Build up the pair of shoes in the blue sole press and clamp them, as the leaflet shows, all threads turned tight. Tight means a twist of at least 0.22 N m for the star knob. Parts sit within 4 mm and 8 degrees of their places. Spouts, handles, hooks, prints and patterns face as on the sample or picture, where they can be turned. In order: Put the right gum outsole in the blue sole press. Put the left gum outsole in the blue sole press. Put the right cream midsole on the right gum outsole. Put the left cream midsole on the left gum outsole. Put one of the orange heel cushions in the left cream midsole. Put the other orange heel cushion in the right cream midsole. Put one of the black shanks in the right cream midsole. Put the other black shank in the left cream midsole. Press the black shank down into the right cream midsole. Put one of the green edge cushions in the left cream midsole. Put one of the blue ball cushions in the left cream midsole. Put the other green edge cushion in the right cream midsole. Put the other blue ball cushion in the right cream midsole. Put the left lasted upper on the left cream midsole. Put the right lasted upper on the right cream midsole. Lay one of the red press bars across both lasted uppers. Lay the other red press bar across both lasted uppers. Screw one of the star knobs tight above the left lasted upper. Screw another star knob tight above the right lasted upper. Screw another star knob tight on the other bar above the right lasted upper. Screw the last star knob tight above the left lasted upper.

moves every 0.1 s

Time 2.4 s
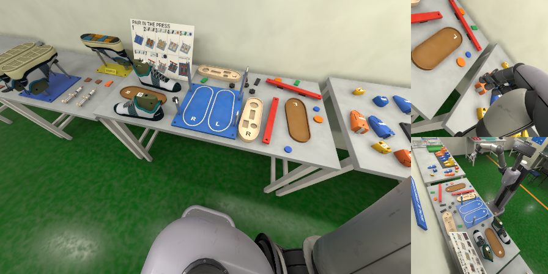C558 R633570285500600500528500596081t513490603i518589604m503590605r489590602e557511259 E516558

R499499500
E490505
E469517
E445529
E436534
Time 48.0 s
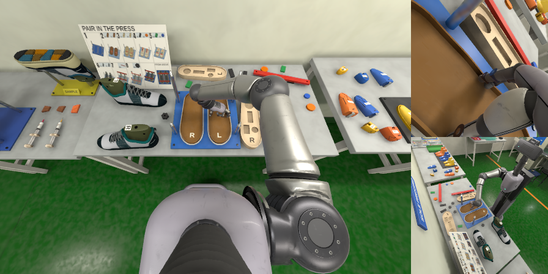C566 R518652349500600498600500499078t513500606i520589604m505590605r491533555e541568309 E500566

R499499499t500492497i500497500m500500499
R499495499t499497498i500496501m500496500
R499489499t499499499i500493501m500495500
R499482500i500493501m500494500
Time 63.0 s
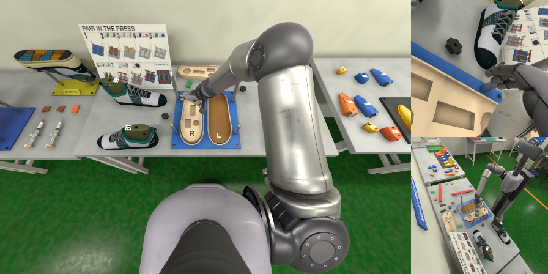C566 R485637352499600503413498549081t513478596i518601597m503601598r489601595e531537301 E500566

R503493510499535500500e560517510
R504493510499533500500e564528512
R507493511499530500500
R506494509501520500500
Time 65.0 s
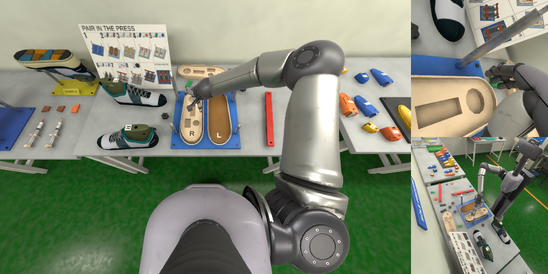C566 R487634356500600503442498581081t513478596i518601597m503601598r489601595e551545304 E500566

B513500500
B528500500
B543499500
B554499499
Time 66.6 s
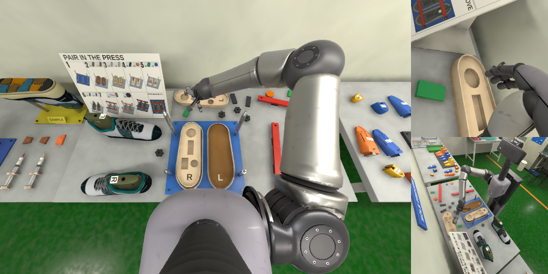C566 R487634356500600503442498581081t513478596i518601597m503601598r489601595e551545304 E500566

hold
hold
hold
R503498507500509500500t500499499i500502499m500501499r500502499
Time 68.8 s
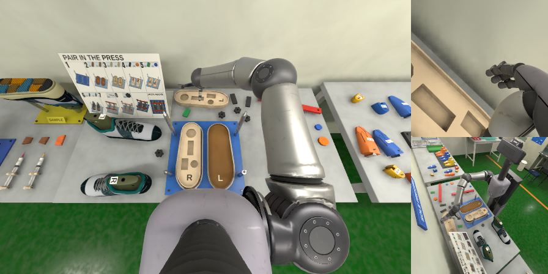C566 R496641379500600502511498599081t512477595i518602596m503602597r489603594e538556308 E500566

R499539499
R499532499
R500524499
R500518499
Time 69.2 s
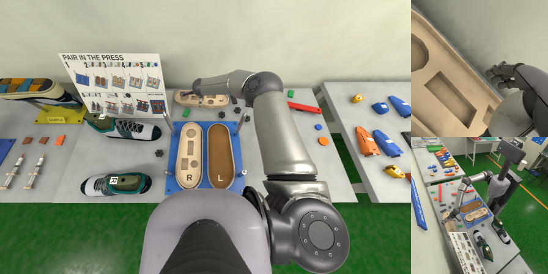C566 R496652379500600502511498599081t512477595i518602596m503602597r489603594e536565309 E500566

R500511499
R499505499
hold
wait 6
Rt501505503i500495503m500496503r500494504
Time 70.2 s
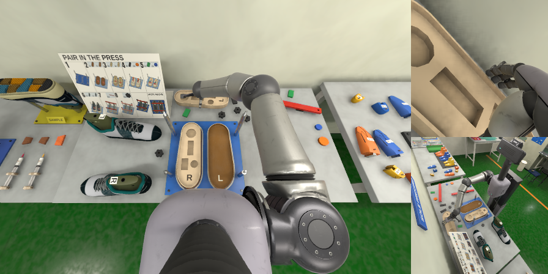C566 R496654379500600502511498599081t512477595i518602596m503602597r489603594e535567309 E500566

hold
Ri500495503m500495503r500494504
Ri500496502m500495503r500494503
Rt500501501i500497502m500495503r500494503
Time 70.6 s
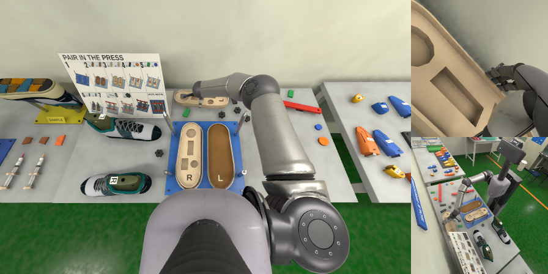C566 R496654379500600502511498599081t513481598i518596600m503597601r489597599e535567309 E500566

Ri500497502m500496503r500499500
Rt500497498m500495503
Ri500496502m500495502
Rt500499500i500501500m500499500
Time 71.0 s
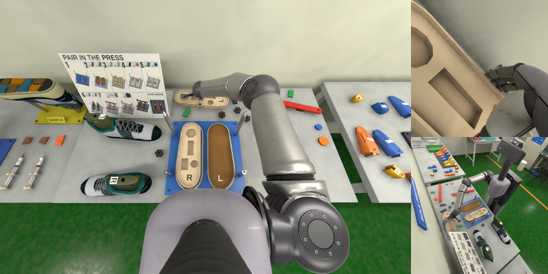C566 R496654379500600502511498599081t513479597i518593602m503592604r489595599e535567309 E500566

Rt500509504i500498500
Rt500516506i500495502m500498500r500499500
R500499500t500518506i500492503m500495501
R500495500t500514504i500491503m500493501
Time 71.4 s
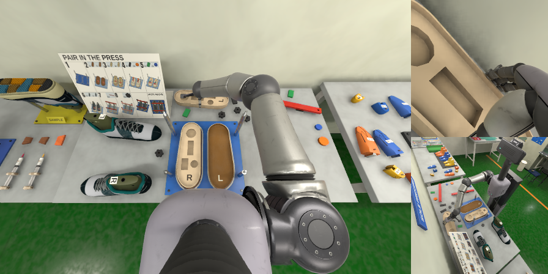C566 R496654379500600502510498599081t513484600i518594601m503594603r489595599e535567309 E500566

R500487500t499514504i500488504m500491502
R500475496
R500463491
R500459483500503500500
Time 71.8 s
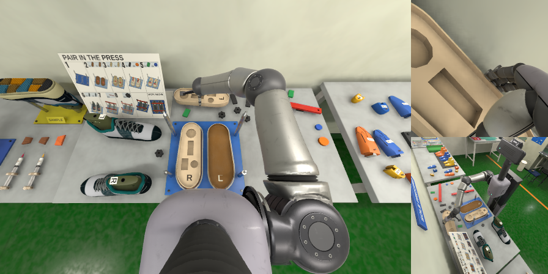C566 R496645377500600502511498599081t513484600i518593602m503593604r489595599e538557308 E500566

R500463474500508500500e509464495
R499472469500516500500e503472495
R499482470500525500500
R500488474500531500500
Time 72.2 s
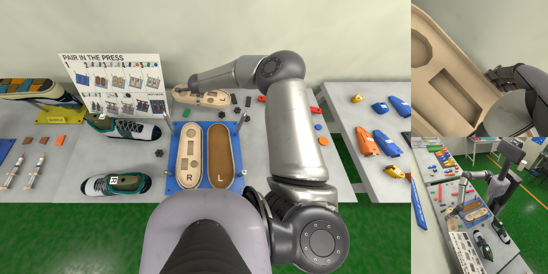C566 R496637369500600502526498596081t513484600i518593602m503593604r489595599e539550307 E500566

R499493477500534500500
R499495479500535500500
R500496480500536500500t500513503i499489503r500499501e481506500
R500497481499536500500
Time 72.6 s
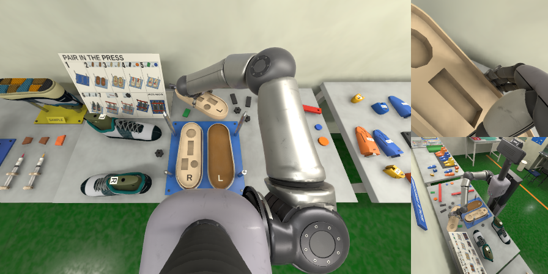C566 R496635362500600502563498578081t513484600i518593602m503593604r489595599e533549306 E500566

R500498481499535500500
R500498481499535500500t499512503r500497501
R500499480500535500500
R500500480500534500500e488511500
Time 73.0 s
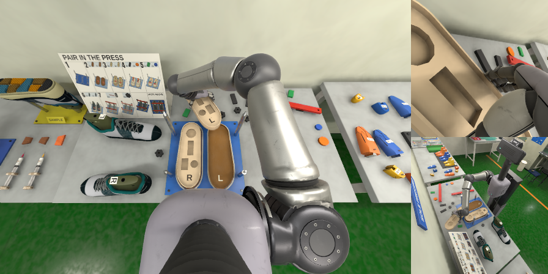C566 R496635356501600501589499545081t514485601i517594601m503593604r489594599e527552306 E500566

R500501481500531499500t497511503i500488504m501491501r501498501e491514501
R500501484499524499500e495512501
R500500490500514500500e496506501
R500499495500506500500
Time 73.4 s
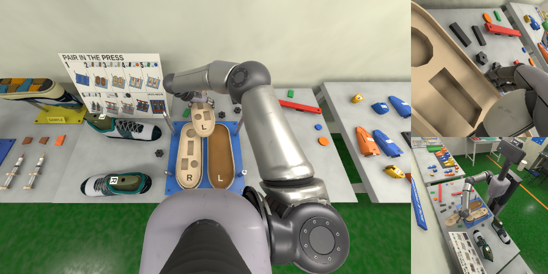C566 R496635350502600501599498516081t513484600i518593602m503593604r490594600e525556306 E500566

hold
hold
hold
B497498500
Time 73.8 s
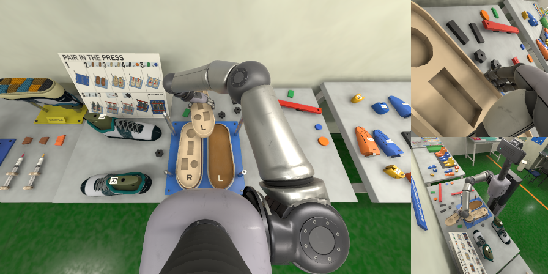C566 R496635350502600501599498514081t513484600i518593602m503593604r490594600e525556306 E500566

Rm500492501r500497501 B488494500
B475487500
B462480500
B452474500
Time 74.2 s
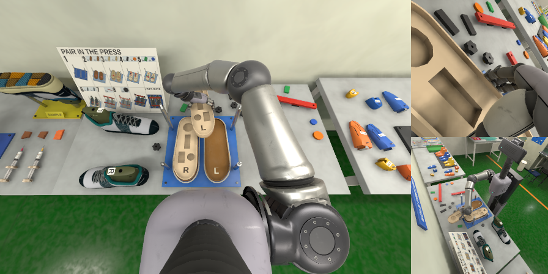C566 R496635349502600501599498514081t513484600i518593602m503593604r490594600e524555307 E500566

R502498497 B446471500
B444470500
Rt499511503 B447471501
B453475501
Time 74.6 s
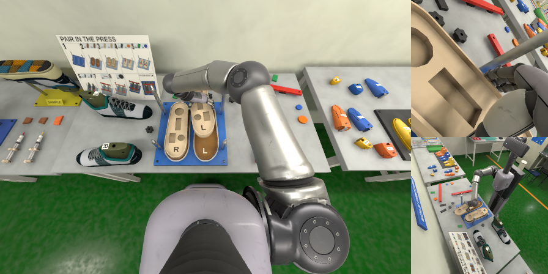C566 R496635350502600501599498514081t513484600i518593602m503593604r490594600e523556309 E500566

B463480500
B474486500
B488493500
hold
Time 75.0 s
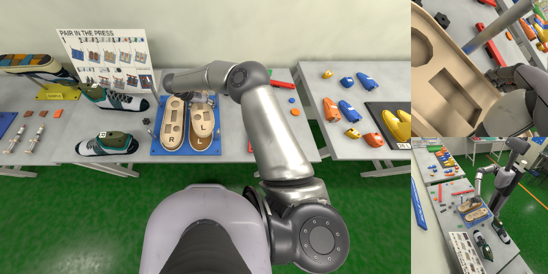C566 R496635351501600501599498514081t513484600i518593602m503593604r490594600e524556307 E500566

hold
hold
hold
hold
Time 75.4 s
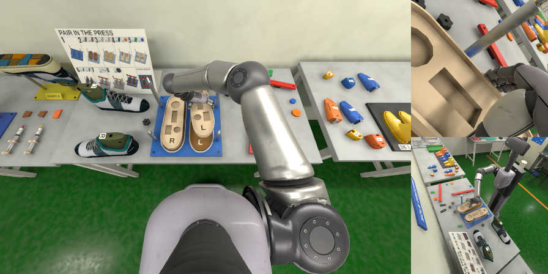C566 R496635350502600501599498514081t513484600i518593602m503593604r490594600e524556306 E500566

R501504481500507500500
R501512468500513500500
R501522466500514500500
R501526476500510500500
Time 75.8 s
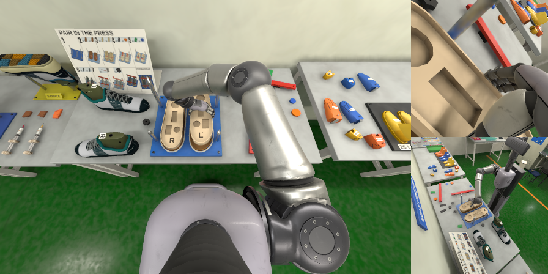C566 R497640342502600501600498502081t513484600i518593602m503593604r490594600e525556306 E500566

R500521488
hold
hold
Rt498510503i499487504
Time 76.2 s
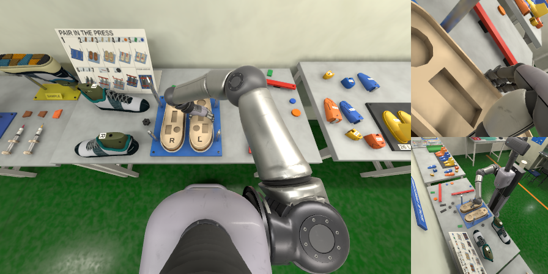C566 R496644340502600500600498499081t513484600i518593602m503593604r490594600e524559306 E500566

hold
R499499499e502503501
R499502500500499500500
R498506500501498500500
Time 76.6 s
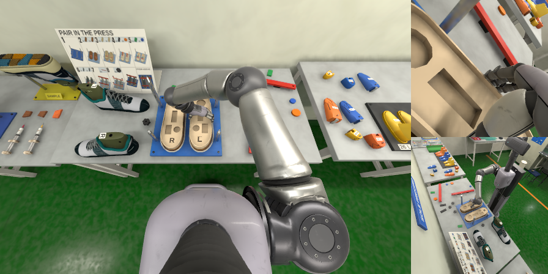C566 R496645340502600500600498500081t513483600i518592602m503592604r490594600e524559306 E500566

R499509500
R499510499
R500509500
R500507501
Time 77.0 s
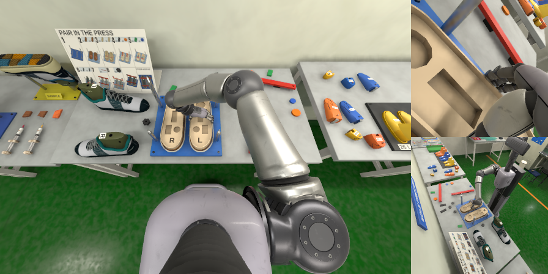C566 R496648340502600501600498501081t513483600i517592602m503592604r490594600e523562307 E500566

hold
hold
hold
R500500500
R500498500
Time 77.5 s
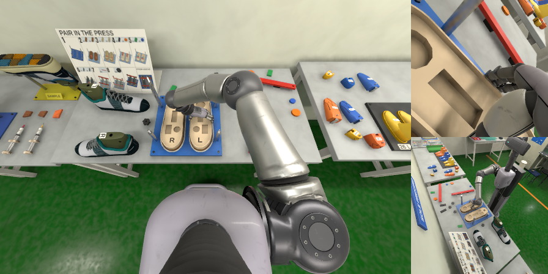C566 R496648341502600501600498501081t513483600i517592602m503592604r490593600e523562307 E500566

R500496500501500501500t500512503i500488503m501493502r499499501
R500495500502500501500
R500498499503500501500
R500502499m501491501r499496501
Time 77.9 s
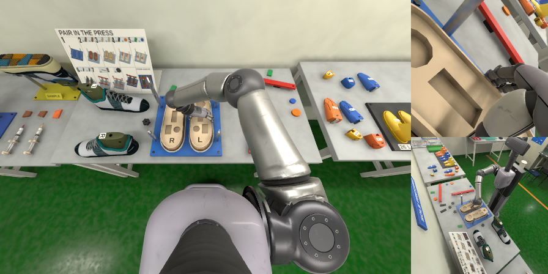C566 R496648341501600504600499501081t513484600i518593602m503592604r489594600e524561307 E500566

R500505499
R501505499
hold
hold
Rt498510503r500498501
